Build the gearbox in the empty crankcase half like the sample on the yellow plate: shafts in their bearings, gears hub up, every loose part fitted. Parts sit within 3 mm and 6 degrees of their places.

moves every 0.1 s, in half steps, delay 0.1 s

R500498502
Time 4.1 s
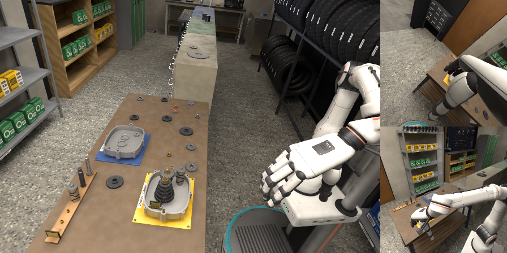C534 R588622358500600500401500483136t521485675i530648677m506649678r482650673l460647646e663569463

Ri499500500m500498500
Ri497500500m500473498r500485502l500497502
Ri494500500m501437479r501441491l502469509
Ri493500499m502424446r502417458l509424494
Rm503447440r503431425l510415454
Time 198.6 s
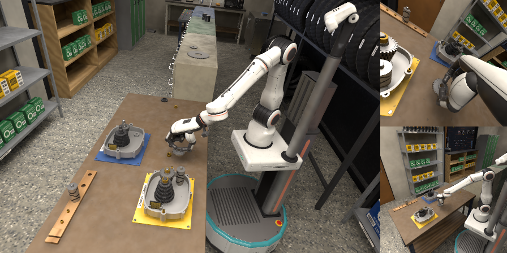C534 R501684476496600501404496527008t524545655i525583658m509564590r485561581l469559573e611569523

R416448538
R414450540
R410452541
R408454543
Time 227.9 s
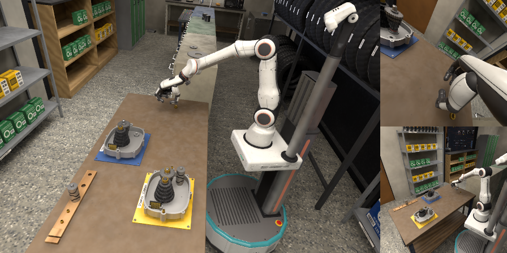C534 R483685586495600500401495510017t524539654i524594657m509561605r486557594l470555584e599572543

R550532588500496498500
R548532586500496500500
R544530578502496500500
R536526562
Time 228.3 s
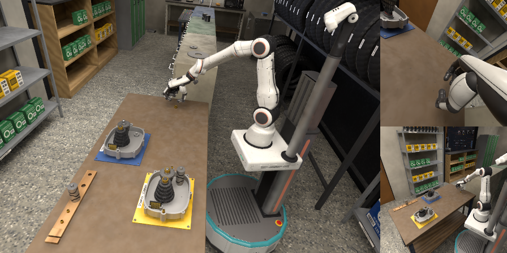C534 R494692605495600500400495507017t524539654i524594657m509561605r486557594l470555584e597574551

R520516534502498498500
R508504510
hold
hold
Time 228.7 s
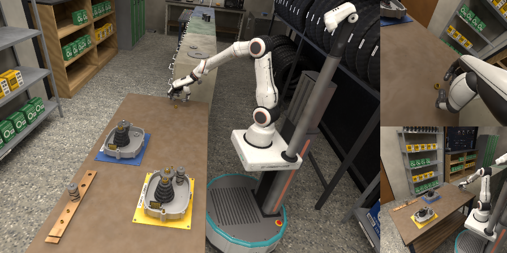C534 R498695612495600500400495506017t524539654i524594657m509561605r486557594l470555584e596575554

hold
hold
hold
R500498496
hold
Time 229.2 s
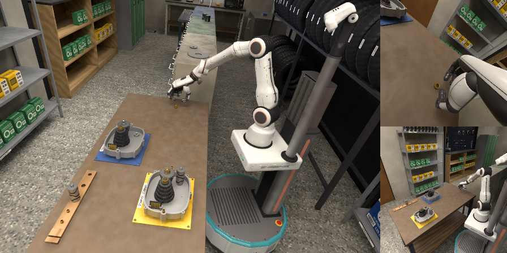C534 R498695612496600501400496506017t524539654i524594657m509561605r486557594l470555584e596575554

hold
hold
R490514500
R478530502
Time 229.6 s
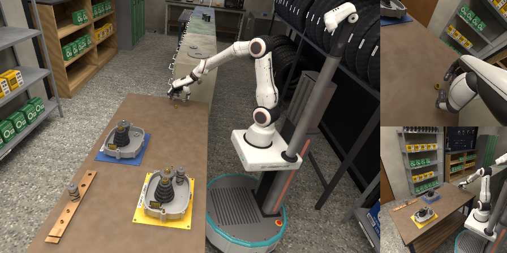C534 R497696611496600501400496506017t524539654i524594657m509561605r486557594l470555584e595576554

R482538502
R494536500
R500530498
R500522498
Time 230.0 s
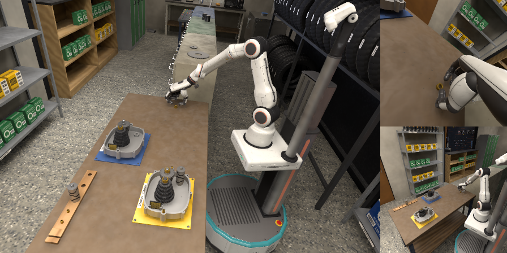C534 R494704612496600500400496506017t524539654i524594657m509561605r486557594l470555584e591578558

R502512498
R502502498
hold
hold
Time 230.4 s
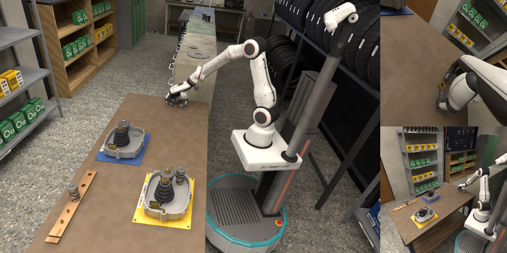C534 R494706612496600501400496506017t524539654i524594657m509561605r486557594l470555584e590579559

Rt500502500i500497500
Rt500505500i500495500
Ri500495500
Ri501495500
Rt500502500i501495500
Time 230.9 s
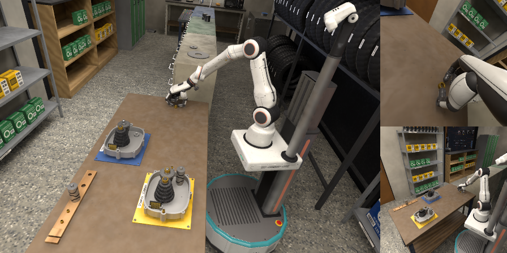C534 R494706612496600501400496506010t524544654i525589657m509561605r486557594l470555584e590579559

Ri501495500
Rt500502500i500495500
Rt500503500i500495500
Rt500499500i500499500
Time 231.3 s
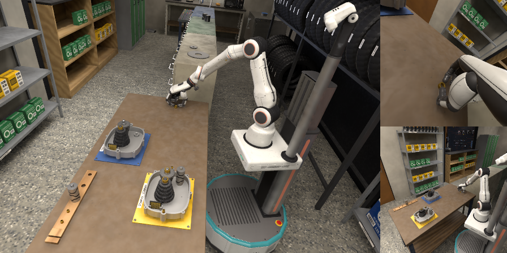C534 R494706612496600501400496506006t524546655i525584658m509561605r486557594l470555584e590579558

Rt501503498i501496497m500500499r500500498l500500499
Rm500500497r500500496l501501497
Rt501505498i501496498m500500496
Ri501495499m500500496r500501496l501501497
Rt500506498i501494498m500500496r500501497l500501497
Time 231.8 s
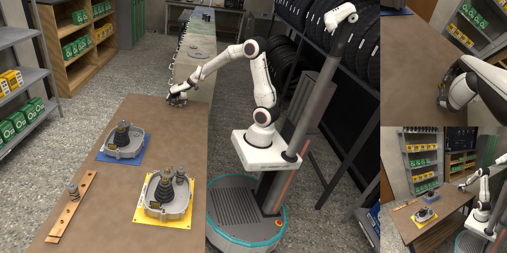C534 R494706612496600501400496506006t525545654i526583656m509562601r486557591l470556582e590579559

Rt500507498m500501497r500501497
R500498498i501494497m500501497r500501497l500500498
R500492496
R498482494t501509497i501492497m500500497r500501497l500500498
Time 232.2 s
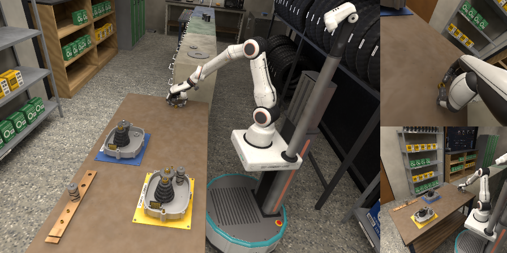C534 R494706612496600501400496506006t524546655i526583657m509563597r486558587l469557578e590579558

R494476486
R488474478t501510496i501490496m500500497r499501497l501501498
R484474468
R480470462t501511495i502489494m500501498r500501498l500501498
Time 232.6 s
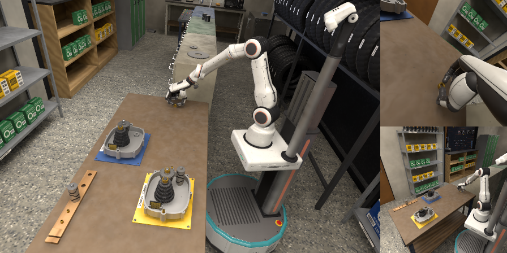C534 R492701608496600501400496506006t524546655i525583658m509563594r486559584l469558576e592577555

R476472454t501512495i502488494m500501498r500501498l500501498
R470470448i502488493m500501497r500501497l500501498
R466468438t501513495
R462466432i503487492l501500499
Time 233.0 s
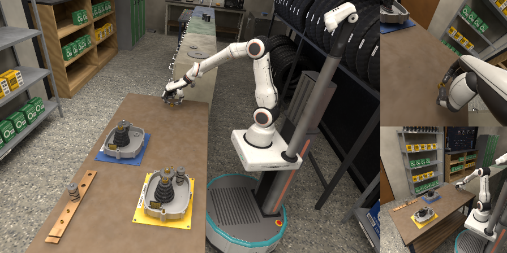C534 R486695597496600501400496506006t524546655i525583658m510564591r486560581l469559574e593575549

R460464426i503487493m500500499r500501499
R456464420
R452464414
R452466412
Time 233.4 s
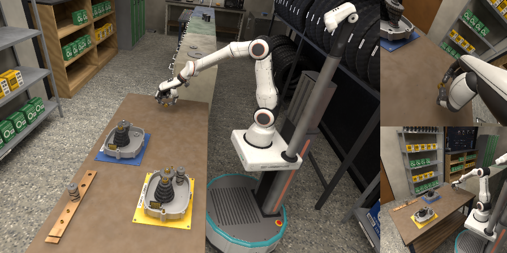C534 R476687581496600501400496506006t524546656i526583658m510564590r486561580l469559573e593574543

R450466414
R450466414
R450466412
R449468410
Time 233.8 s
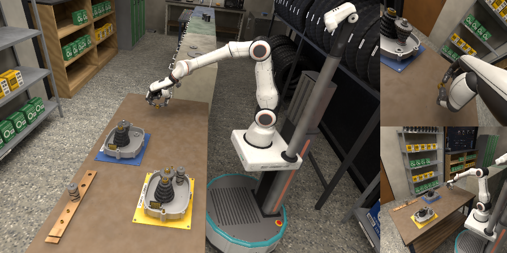C534 R464680561496600501400496506006t524546656i526583658m510564590r486561580l469559573e591574538

R452470412t502514493l500500499
R450470412
R450470412
R450472412
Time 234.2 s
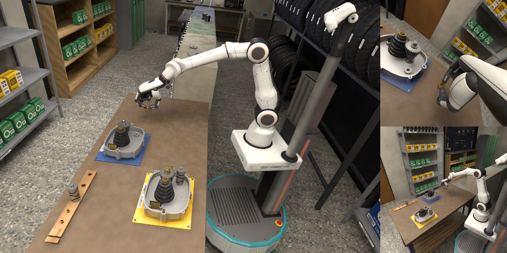C534 R452674542496600501400496505006t524546655i526583658m510564590r486561580l469559572e585576533

R450472412
R452474412
R449474410
R450478412
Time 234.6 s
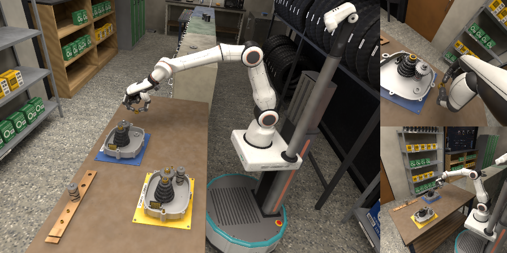C534 R441669522496600500400496505006t524546655i526583658m510564590r486561580l469559572e576580528

R456488424500502502500
R464496438
R482500464
R496498490
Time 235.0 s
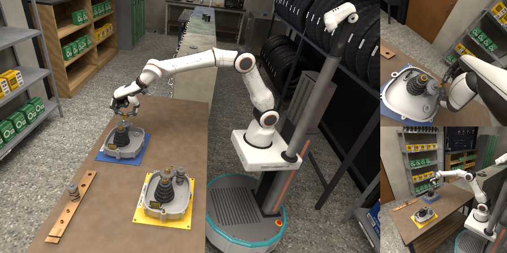C534 R431667506496600501400496506006t524546655i526583658m510564590r486561580l469559572e569586523

hold
hold
hold
hold
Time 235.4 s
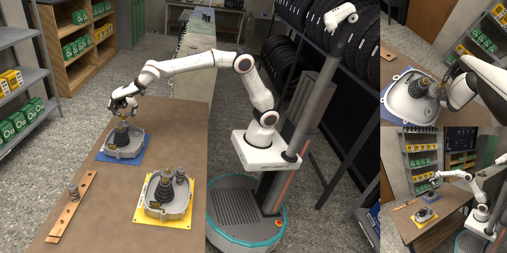C534 R431667506496600501400496506006t524546655i526583658m510564590r486561580l469559572e569585523

hold
hold
R502498504
hold
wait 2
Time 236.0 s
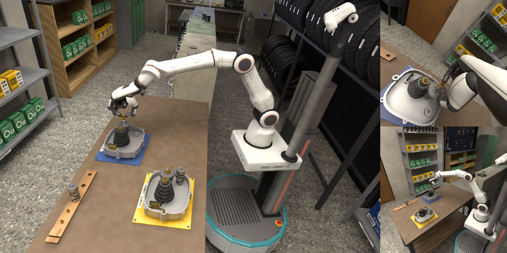C534 R431667506496600500400496506006t524546655i526583658m510564590r486561580l469559572e569585523

R504504502
R506510502
R504512502
R502508500
